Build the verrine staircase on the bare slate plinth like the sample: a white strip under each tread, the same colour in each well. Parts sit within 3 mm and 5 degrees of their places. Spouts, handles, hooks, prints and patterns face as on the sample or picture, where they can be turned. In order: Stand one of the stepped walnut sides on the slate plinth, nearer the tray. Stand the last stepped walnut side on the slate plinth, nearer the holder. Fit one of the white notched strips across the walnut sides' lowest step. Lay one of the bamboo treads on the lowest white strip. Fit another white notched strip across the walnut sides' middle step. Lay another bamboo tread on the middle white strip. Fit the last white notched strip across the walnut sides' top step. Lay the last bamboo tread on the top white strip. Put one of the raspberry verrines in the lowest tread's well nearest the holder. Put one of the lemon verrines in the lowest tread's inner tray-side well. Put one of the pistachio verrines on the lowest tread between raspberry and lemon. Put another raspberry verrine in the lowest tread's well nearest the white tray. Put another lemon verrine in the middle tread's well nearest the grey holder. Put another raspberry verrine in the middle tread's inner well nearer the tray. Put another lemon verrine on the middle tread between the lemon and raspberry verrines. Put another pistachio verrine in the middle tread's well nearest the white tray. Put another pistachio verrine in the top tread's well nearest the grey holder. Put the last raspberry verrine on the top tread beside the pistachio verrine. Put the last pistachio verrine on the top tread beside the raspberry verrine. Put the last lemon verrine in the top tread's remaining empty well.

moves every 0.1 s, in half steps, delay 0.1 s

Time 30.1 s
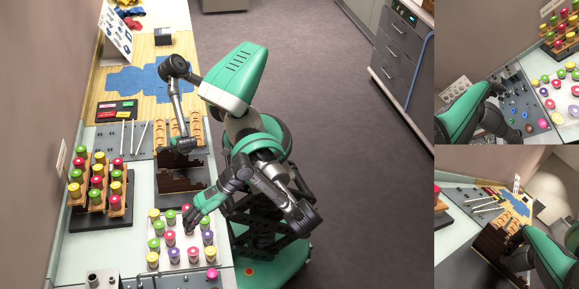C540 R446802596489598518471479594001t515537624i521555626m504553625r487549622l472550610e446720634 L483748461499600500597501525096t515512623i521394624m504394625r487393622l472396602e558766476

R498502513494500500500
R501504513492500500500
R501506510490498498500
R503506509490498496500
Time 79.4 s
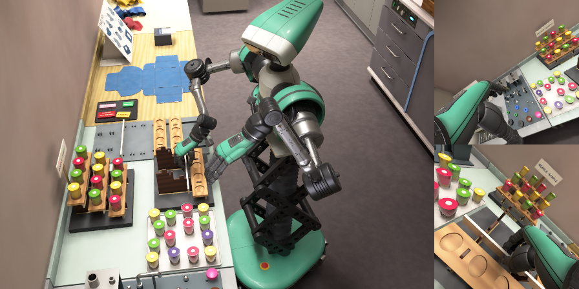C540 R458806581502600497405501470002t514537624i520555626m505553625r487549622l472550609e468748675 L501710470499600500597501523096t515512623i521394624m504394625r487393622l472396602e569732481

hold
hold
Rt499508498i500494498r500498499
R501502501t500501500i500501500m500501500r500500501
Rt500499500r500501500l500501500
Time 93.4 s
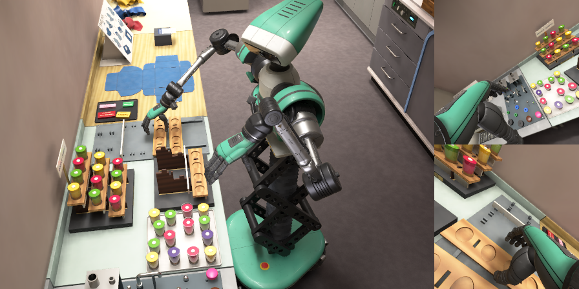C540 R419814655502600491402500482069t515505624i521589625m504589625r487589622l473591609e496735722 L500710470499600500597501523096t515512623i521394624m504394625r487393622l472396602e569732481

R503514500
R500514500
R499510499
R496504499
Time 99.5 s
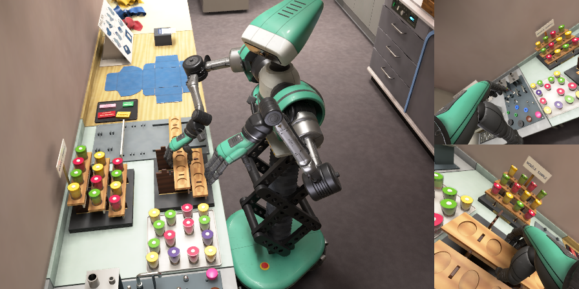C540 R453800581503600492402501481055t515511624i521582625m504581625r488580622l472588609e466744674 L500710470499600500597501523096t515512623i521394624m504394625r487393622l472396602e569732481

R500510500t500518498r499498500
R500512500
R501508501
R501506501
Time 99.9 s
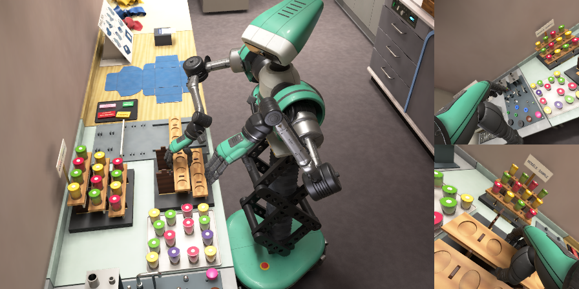C540 R453802581503600492402501481055t515511624i521582625m504581625r487580622l472588609e466744674 L501710470499600500597501523096t515512623i521394624m504394625r487393622l472396602e569732481

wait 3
Rt500509500i500495500m500497500r500499500
R500504500t500499500i500499500m500499500r500499500l500501500
Ri500501500m500501500r500501500
R501500501t500499500i500502500m500502500r500502500l500502499
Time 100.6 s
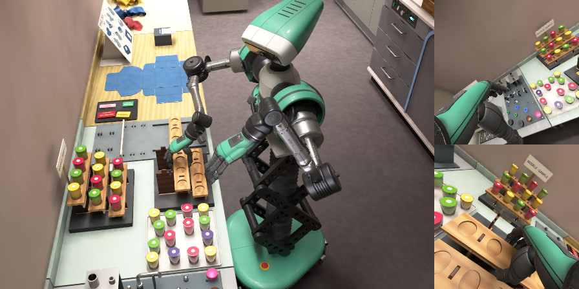C540 R452802581503600492402501481058t515509624i521582625m504581625r487580622l472589609e466744674 L501710470499600500597501523096t515512623i521394624m504394625r487393622l472396602e569732482

R501482501t500499500i500503500m500503500r500503500l500502499
R499458501t500498500i500503500m500503500r500504500l500503499
R494442506t500495500i500505500m500506500r500508500l500505498
R487436513t500504500i500497500m500497500r501497500l500495501
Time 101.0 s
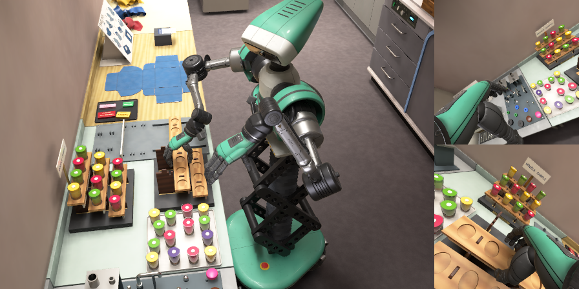C540 R452795581503600492402501481064t515507624i521586625m504585625r487585622l472593608e466741675 L501710470499600500597501523096t515512623i521394624m504394625r487393622l472396602e569732481

R474440522t500511500i500490500m500490500r501489500l500487501
R460450534500498500500t500513500i500488500m500488500l500484501
R443468550503498500500t500512500i500488500m500488500r500488500l500488500
R431482561503498500500t500510500i500488500m500488500r500488500l500488500
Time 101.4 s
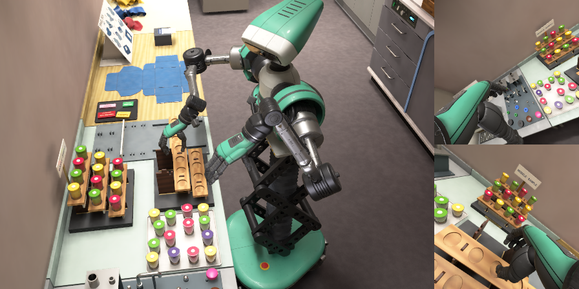C540 R444785588503600493402501480041t515518624i521575625m504574625r488574622l472577609e466735683 L501710470499600500597501523096t515512623i521394624m504394625r487393622l472396602e569732481

R423498570503498500500t500509500i500489500m500490500r500495500l500493500
R420510573501498501500t500508500i500495500m500495500r500495500l500495500
R419520574501498501500t500503500i500497500m500497500l500496500
R419526574501498501500t500503500r500497500
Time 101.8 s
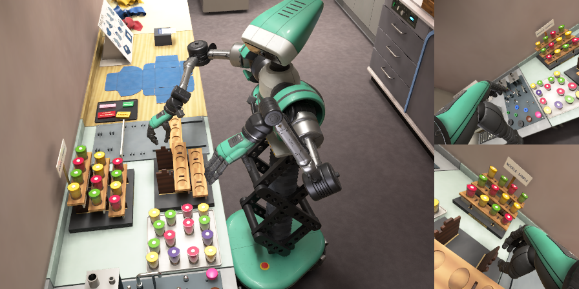C540 R428786603503600494402501478023t515528624i521565625m504565625r488566622l472569609e471734695 L501710470499600500597501523096t515512623i521394624m504394625r487393622l472396602e569732482

R419530574503496503500t500502499i500497499
R420532573t500501500i500499500
R420532573503498500500t500504499i500498499m500499499
R420532573503498500500t501509498i500496499m500497499
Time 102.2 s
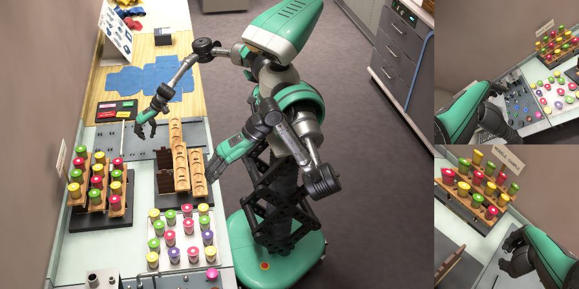C540 R411793619502600496403501476019t515530624i521563625m504564625r488564622l472566609e475735702 L501710470499600500597501523096t515512623i521394624m504394625r487393622l472396602e569732481

R420532573t500500501i500501500m499500500
R420534573503498503500t500501500i500500501m499500500
R420534573t499495501i500503501m500502501
R423538570501498501500
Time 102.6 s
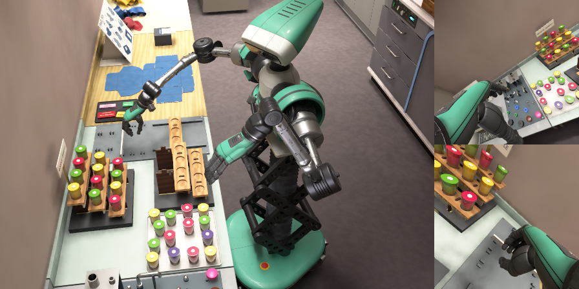C540 R394800635501600498403501475016t515532624i521563625m504563625r488564622l472566609e476736702 L501710470499600500597501523096t515512623i521394624m504394625r487393622l472396602e569732481

R424542568501498501500
R429544564501498501500
R444540552503498503500
R463536534
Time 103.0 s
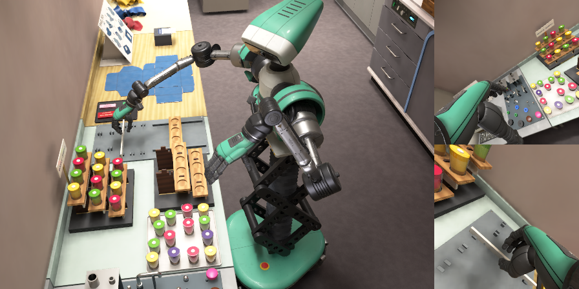C540 R379809649501600499404501473019t515530624i521564625m504564625r488564622l472566609e474740697 L500710470499600500597501523096t515512623i521394624m504394625r487393622l472396602e569732482

R481524515
R493514504
R497506500
R500502500
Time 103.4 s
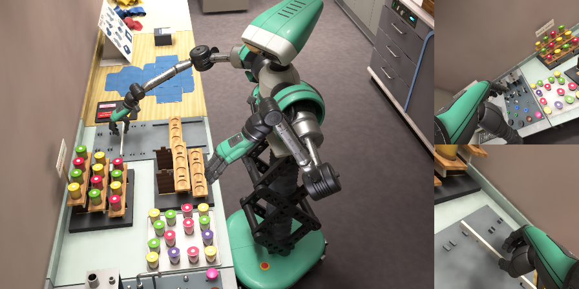C540 R376813651500600499404500473019t515530624i521564625m504564625r488564622l472566609e473742695 L501710470499600500597501523096t515512623i521394624m504394625r487393622l472396602e569732481

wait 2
R500500500
hold
R500502500
R501510499
R503520500499500501500
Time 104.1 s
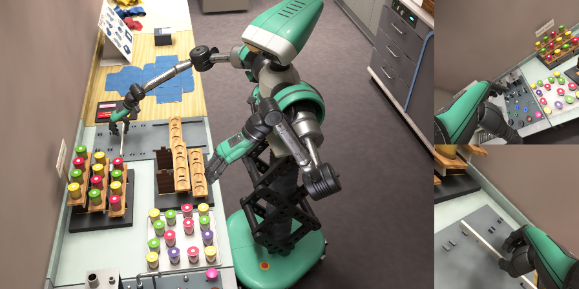C540 R377814651500600499404500473019t515530624i521564625m504564625r488564622l472566609e473742695 L501710470499600500597501523096t515512623i521394624m504394625r487393622l472396602e569732481

R503526500
R500526500t500502500i500498500m500497500r500497500l500497500
R500522500t500504500i500495500m500495500r500494500l500495500
R500516500t500504500m500495500l501495500
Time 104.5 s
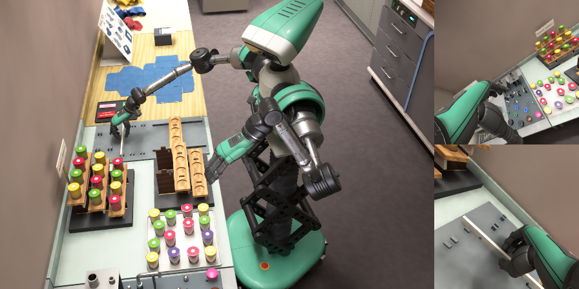C540 R377819651499600499404499473016t515531624i521562625m504562625r488562622l472564609e473744693 L500710470499600500597501523096t515512623i521394624m504394625r487393622l472396602e569732481

Rt500504500i500495500m500495500r500494500l501495500
Rt500503500i500495500m500495500r500494500l500495500
Rt500503500i500495500m500495500r500494500l500495500
Rt500504500i500494500m500494500r500495500l500495500
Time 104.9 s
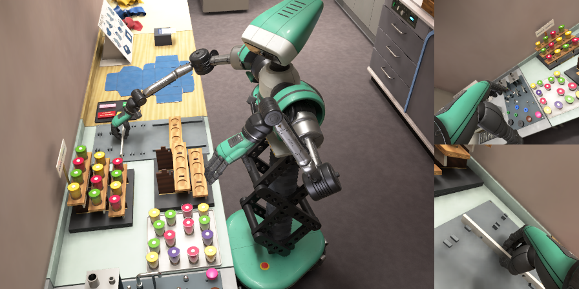C540 R377820651499600499404499473006t515535624i521557626m504555626r488554622l472557609e473745693 L501710470499600500597501523096t515512623i521394624m504394625r487393622l472396602e569732481

R500500500i500500499m500495500l500495500
Rt500502499i500497499m500499499r500496500l500495500
Rt501508497i500495498m500499498
Rt501513495i499492497m500498497
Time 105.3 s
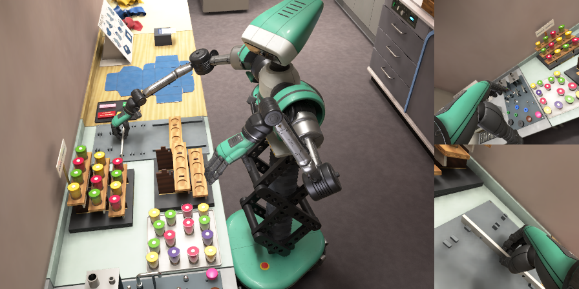C540 R377820651499600499404499473003t515536624i521556626m504554625r488550622l472552609e473745693 L500710470499600500597501523096t515512623i521394624m504394625r487393622l472396602e569732481

R500496500t501514495i499492497m500497498r500497498
R500482500i499491497m500496499r500496498l500499500
R501466499m500496499
R504466499
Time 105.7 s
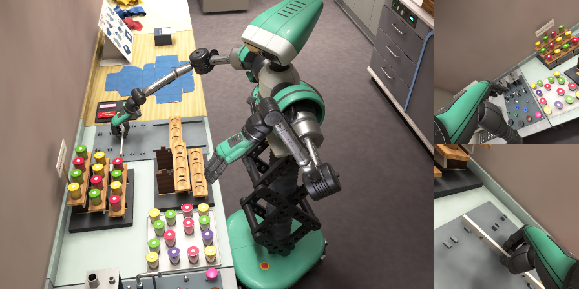C540 R377817651499600499404499473002t515537624i521555626m504553625r487550622l472551609e473743694 L500710470499600500597501523096t515512623i521394624m504394625r487393622l472396602e569732481

R509474492r501497499
R527468471
R546454450
R560448436499500499500
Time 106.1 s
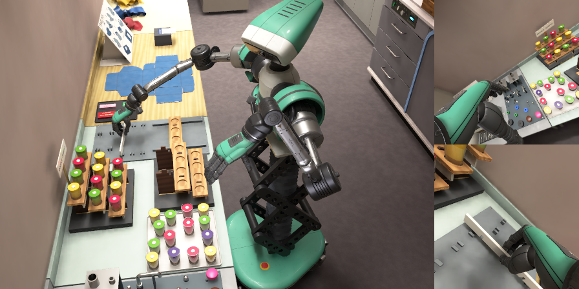C540 R382809645499600499404499473002t515537624i521555626m504553625r487549622l472550609e474740698 L500710470499600500597500523096t515512623i521394624m504394625r487393622l472396602e569732481

R566450430500500497500e504474516
R567450426
R567452426500498497500
R569456427 L500500500
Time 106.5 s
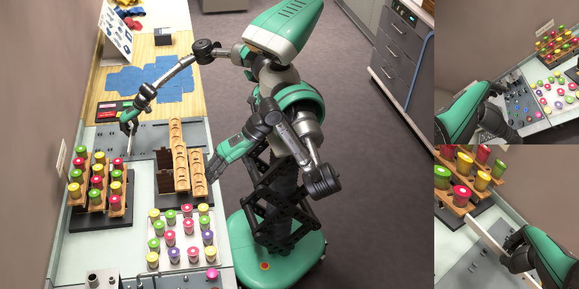C540 R396799630501600499404500473002t515537624i521555626m504553625r487549622l472550609e475736701 L501710470499600500597501523096t515512623i521394624m504394625r487393622l472396602e569732482

R567454426
R569454424
R570454423500498497500
R572456424
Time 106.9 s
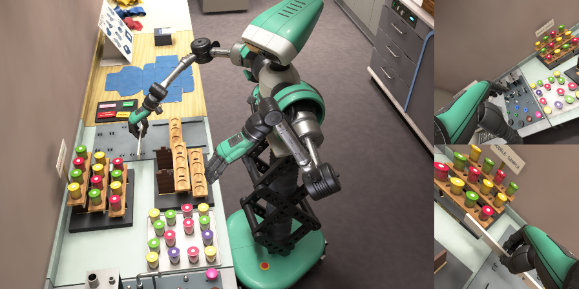C540 R411790614501600499404501472002t515537624i521555626m504553625r487549622l472550609e472733698 L501710470499600500597501523096t515512623i521394624m504394625r487393622l472396602e569732482

R570458426
R569460424500498497500
R570464423t500512496
R573470423
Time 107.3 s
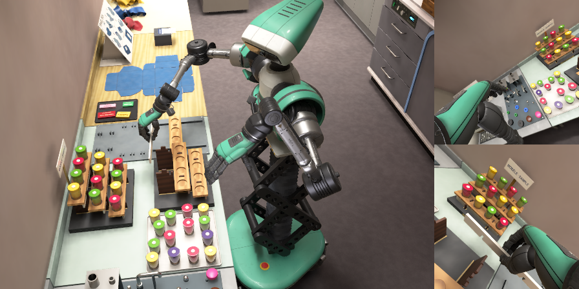C540 R425781597503600499404502471002t515537624i521555626m504553625r487549622l472550609e468732689 L501710470499600500597501523096t515512623i521394624m504394625r487393622l472396602e569732482

R572478424
R563494433
R552508444500498497500
R536520462
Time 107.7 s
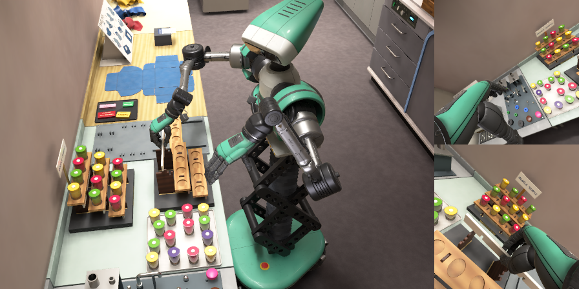C540 R438780583503600499405503470002t515537624i521555626m504552625r487549622l472550609e464732677 L501710470499600500597501523096t515512623i521394624m504394625r487393622l472396602e569732482

R523524478
R511526489
R504524496
R501516499
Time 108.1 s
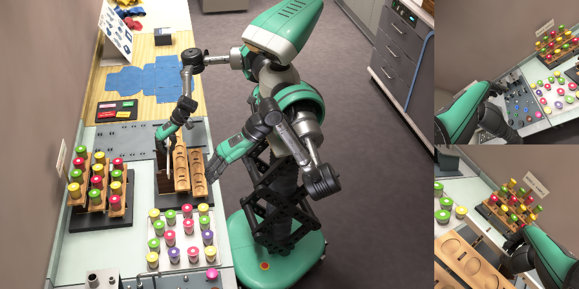C540 R442785579504600499405503470002t515537624i521555626m504552625r487549622l472550609e464734674 L501710470499600500597501523096t515512623i521394624m504394625r487393622l472396602e569732481

R500510500
R500504500
Rt499512496i500490496m500498499
hold
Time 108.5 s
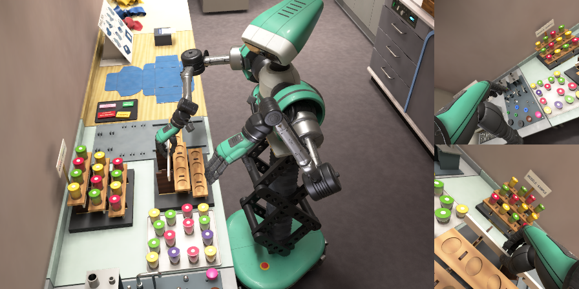C540 R442786579504600499405504470002t515537624i521555626m504552625r487549622l472550609e464735674 L501710470499600500597501523096t515512623i521394624m504394625r487393622l472396602e569732482

hold
R500500500499498501500
R500504500499496504500
R500506500499496504500
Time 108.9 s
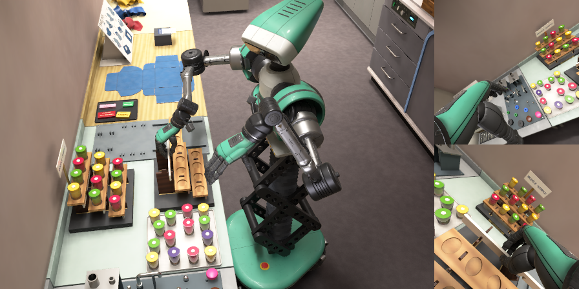C540 R441787579503600498405502469002t515537624i521554626m504552625r487549622l472550609e464735674 L501710470499600500597501523096t515512623i521394624m504394625r487393622l472396602e569732481

R501506499499496504500
R501508499499496504500
R500510500
R501510501
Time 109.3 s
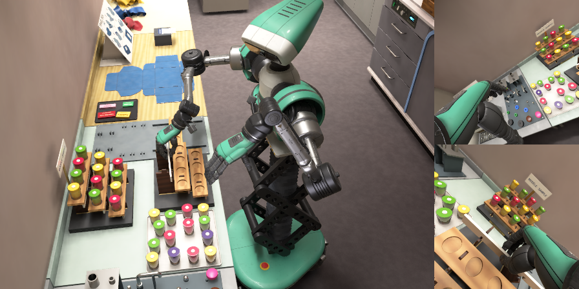C540 R442789579500600498406499466002t515537624i521554626m504552625r487549622l472550609e464736675 L501710470499600500597501523096t515512623i521394624m504394625r487393622l472396602e569732481

R501510501
R501510501
R500510500
R500510500
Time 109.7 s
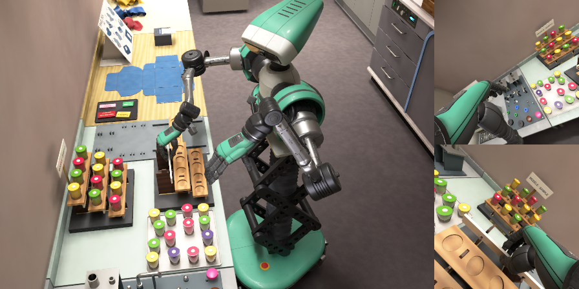C540 R442791579500600498406499466002t515537624i521554626m504552625r487549622l472550609e465737675 L501710470499600500597501523096t515512623i521394624m504394625r487393622l472396602e569732481

R501510499
R500510500
R497508500
R497508500
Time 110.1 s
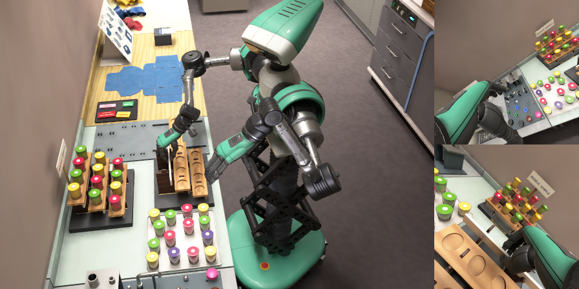C540 R441793579500600498406499466002t515537624i521555626m504552625r487549622l472550609e465738675 L501710470499600500597501523096t515512623i521394624m504394625r487393622l472396602e569732481

R500510500
R501510501
R501508501
R500508500
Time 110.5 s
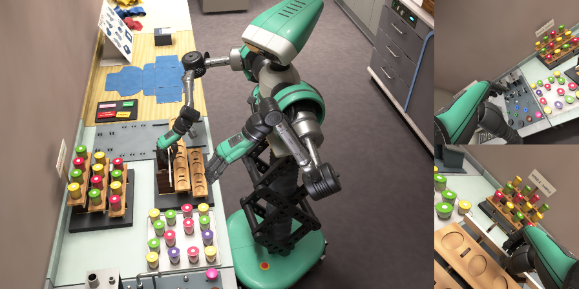C540 R441795579500600498406499466002t515537624i521555626m504552625r487549622l472550609e465738674 L501710470499600500597501523096t515512623i521394624m504394625r487393622l472396602e569732482

R500508500
R500506500
hold
hold
hold
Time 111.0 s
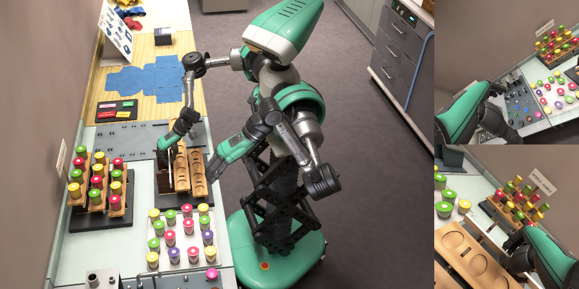C540 R441796579500600498406499466003t515536624i521555626m504553625r487549622l472550609e465739674 L501710470499600500597501523096t515512623i521394624m504394625r487393622l472396602e569732482

Rt499506498i499495498m500499499r500499500
R500502500t500501500i500501500m500500501r500500501
Rt500499500m500501500r500501500l500501500
Rt500498500i500502500m500502500r500502500l500502500
Rt500498500i500502500m500503500r500504500l500503500
R501498501t500497500i500503500m500504500r500503500l500504500
R501480501t500495500i500506500m500508500r500510500l500507500
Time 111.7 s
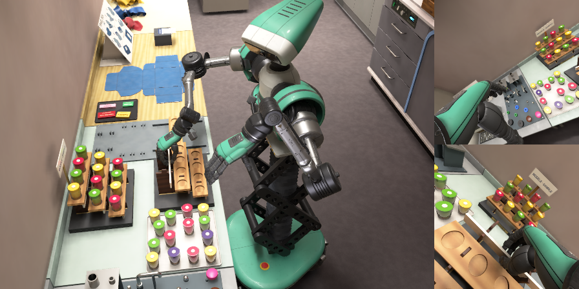C540 R442796579500600498406499466008t515534624i521558626m504556625r487552622l472553609e465739674 L500710470499600500597501523096t515512623i521394624m504394625r487393622l472396602e569732481

R501460501t500496500m500507500r500509499l500510500
R503452506t500499500
R504454516t500499500i500502500m500503500r500506500l500507500
R508462534499502499500t500494500i500507500m500507500r500510500l500509500
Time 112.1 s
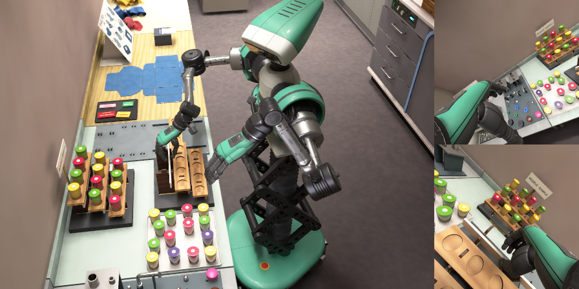C540 R442787581500600498406499466017t515530624i521563626m504563625r487561621l472563609e465735676 L501710470499600500597501523096t515512623i521394624m504394625r487393622l472396602e569732482

R515468552499504499500t500488500i500512500m500512500r501510500l499514500
R519482577499504499500t500484500i500516500m500515500r500515500l500515500
R520496595499506499500t500482500i500517500m501516500r500517500l500518500
R517510606499506499500t500483500i500517500m501517500r500515501l501517499
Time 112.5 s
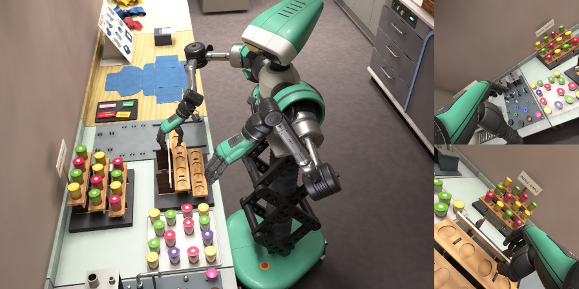C540 R446783595501600496405499470049t515515624i521579626m504579625r487578622l472581610e469733691 L501710470499600500597501523096t515512623i521394624m504394625r487393622l472396602e569732482

R513518608499506499500t500488500r500513500
R504526608499506499500m500507500
R499530607500506497500
R493536607500506497500
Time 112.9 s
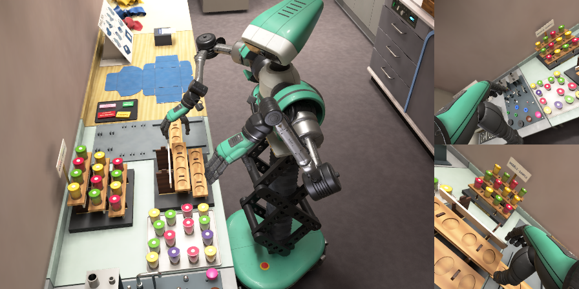C540 R448788618501600494403500474073t515503624i521591626m504590625r487591622l473591609e483732712 L501710470499600500597501523096t515512623i521394624m504394625r487393622l472396602e569732482

R489538606499506499500
R483542603499506499500
R478546600499506499500
R472552594499506499500
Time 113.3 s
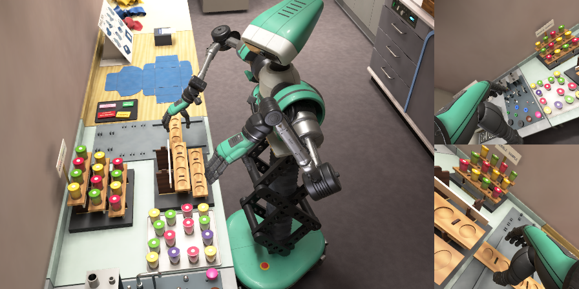C540 R445797640502600493402500478073t515503624i521591626m504591625r487591622l473591609e501730726 L501710470499600500597501523096t515512623i521394624m504394625r487393622l472396602e569732482

R472558586499506499500
R477558568
R481554546500502500500
R488542525
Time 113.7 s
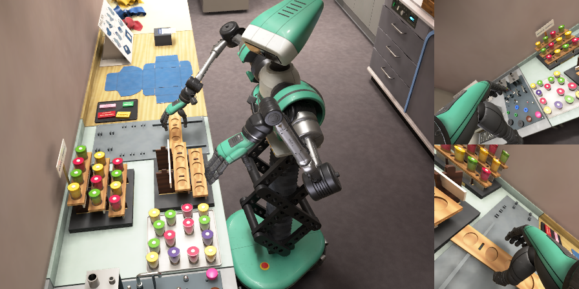C540 R441808653503600492402501481073t515503624i521591626m504591625r487591622l473591609e508729729 L501710470499600500597501523096t515512623i521394624m504394625r487393622l472396602e569732481

R494532511
R499520504
R500508500
R501502499
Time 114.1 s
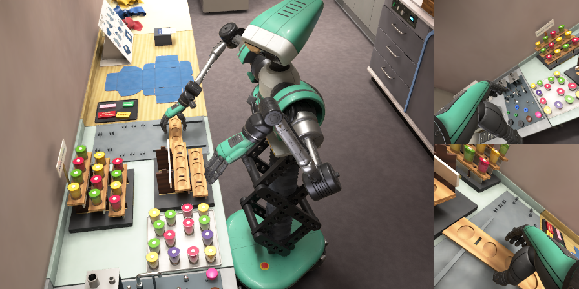C540 R440814656502600492402501481073t515503624i521591626m504591625r487591622l473591609e507730729 L501710470499600500597501523096t515512623i521394624m504394625r487393622l472396602e569732481

hold
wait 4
R499500499
hold
hold
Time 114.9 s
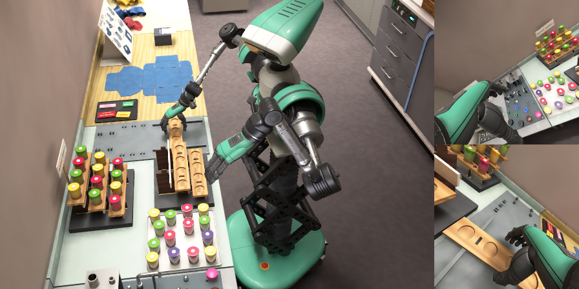C540 R440814656502600492402501481073t515503624i521591626m504591625r487591622l473591609e507730729 L501710470499600500597501523096t515512623i521394624m504394625r487393622l472396602e569732482

hold
R500510500499502501500
R500520500
R501522501500502500500
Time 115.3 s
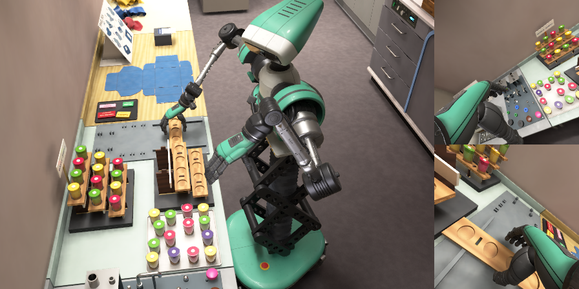C540 R440816655502600491402500482073t515503624i521591626m504591625r487591622l473591609e506731728 L501710470499600500597501523096t515512623i521394624m504394625r487393622l472396602e569732482

R500518500t500504500i500499500m500497500r500498500l500497501
R500516500t500506500i500497500m500495500r500495500l500495501
R500512500i500496500l500496500
R501508501t500505500i500496500m500495500r500495500
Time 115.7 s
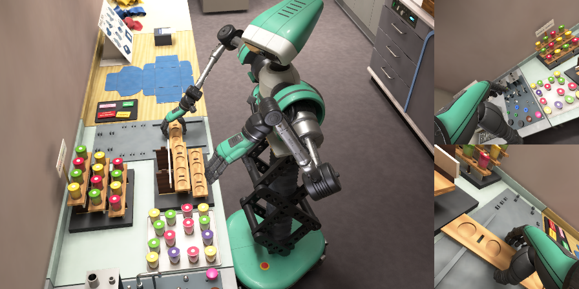C540 R440820655502600491401500483065t515507624i521588626m504586625r487587622l473584611e505732728 L501710470499600500597501523096t515512623i521394624m504394625r487393622l472396602e569732481

Rt500505500i500496500m500495500r500495500l499502499
Rt500505500i500496500m500495500r500495500l499503498
Rt500504500i500496500m500495500r500495500l499508498
Rt500499500i500496500m499500500r500495500
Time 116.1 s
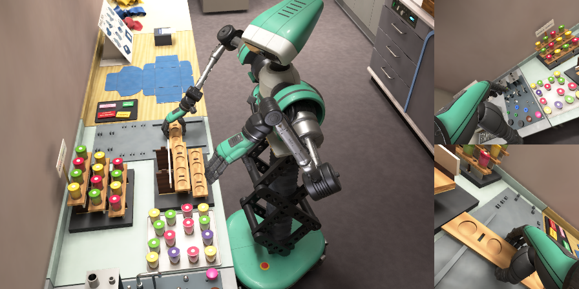C540 R440820656502600491402500483058t515510624i521584626m504582626r487582622l473584611e505733728 L501710470499600500597501523096t515512623i521394624m504394625r487393622l472396602e569732482

Ri500501500m500501500r500495500
Rt500508500i500499500m500498500r500499500
Rt500515499i500495499m500496499r500498499
R500496500t501520498i500492499m500494499r500497499l500499500
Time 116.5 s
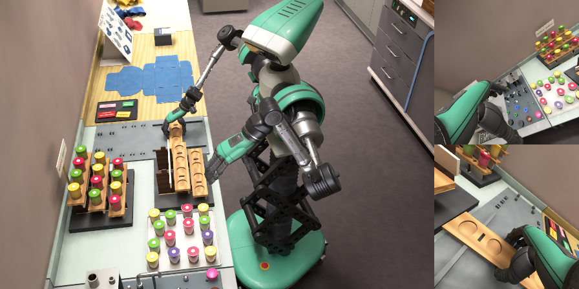C540 R440820656502600491402500483057t516511624i521583626m504582626r487580622l473591609e505732728 L501710470499600500597501523096t515512623i521394624m504394625r487393622l472396602e569732481

R500478500t500518498i500492499
R500454500t500519498i500491500m500494499
R500430500l500498500
R500412500
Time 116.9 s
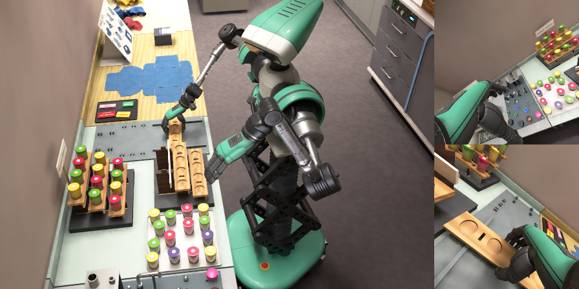C540 R440812656502600491401500483055t516512625i521583626m504582625r487580621l473589609e508730729 L500710470499600500597501523096t515512623i521394624m504394625r487393622l472396602e569732481

R500400494
R500398486l500498500
R499408467
R498420452
